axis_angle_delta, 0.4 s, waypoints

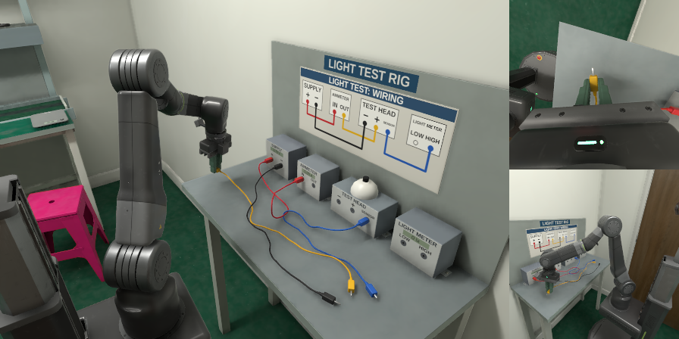R 411 358 937, -5 12 -99, 92 39 0, 14. Base. Camera 16 -673 1537, 41 77 -49, 87 -49 -4

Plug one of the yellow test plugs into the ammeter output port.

position: 4.3 -6.1 5.6; rotation: 0.00 0.00 -1.00 26.1; gripper: 0.0
base: 0.0 0.0 0.0
